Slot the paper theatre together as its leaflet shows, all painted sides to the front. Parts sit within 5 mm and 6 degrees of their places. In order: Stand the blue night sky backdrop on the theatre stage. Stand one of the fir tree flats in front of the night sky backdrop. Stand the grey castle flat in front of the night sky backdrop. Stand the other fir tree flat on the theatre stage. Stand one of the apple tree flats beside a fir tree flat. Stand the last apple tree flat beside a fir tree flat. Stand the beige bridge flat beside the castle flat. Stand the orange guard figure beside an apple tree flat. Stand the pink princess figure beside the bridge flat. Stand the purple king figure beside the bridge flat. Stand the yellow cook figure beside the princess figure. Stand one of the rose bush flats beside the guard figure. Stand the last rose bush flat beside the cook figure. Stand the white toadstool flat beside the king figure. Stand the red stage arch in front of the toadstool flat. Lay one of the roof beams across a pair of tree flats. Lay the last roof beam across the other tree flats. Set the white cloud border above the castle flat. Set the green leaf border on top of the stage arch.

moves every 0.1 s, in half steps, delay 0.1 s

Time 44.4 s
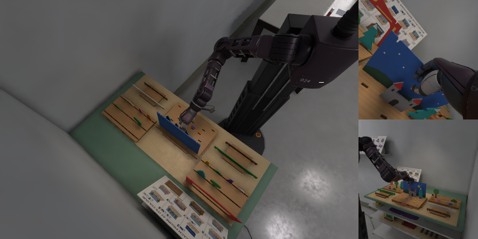C565 R504728346476595482440471425015t513526605i520553606m505553605r491534554l482532549e551676432

R546454428505500493500e460502458
R558468412507500489500
R563476405507500489500r500499500
R563482405507498489500
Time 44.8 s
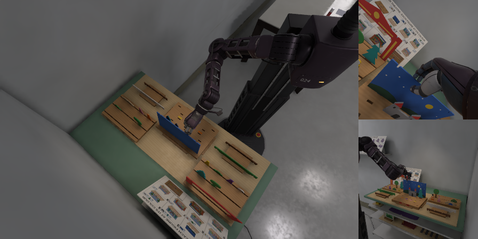C565 R513719332482597486439478424017t513524605i520554606m505554605r491534555l482532550e543679421

R559498405507498489500
R555518407509500488500
R549538408509500488500
R546550410507500489500
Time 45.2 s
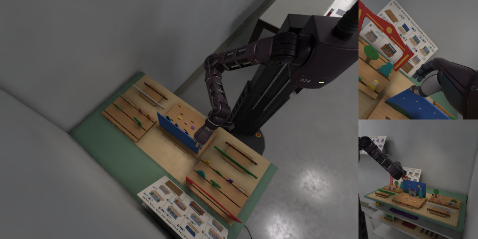C565 R525720314489599492437487423017t513525605i520554606m505554605r491533555l482532550e539686400

R535550416506498490500
R521544424504498491500
R498534435
R478524446
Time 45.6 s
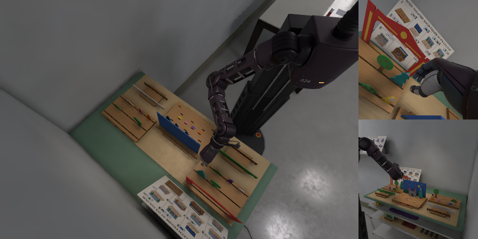C565 R530730297496600497437495422017t513525605i520554606m505554605r491533555l482532550e543692384

R473514460
R480508472
R490504487
hold
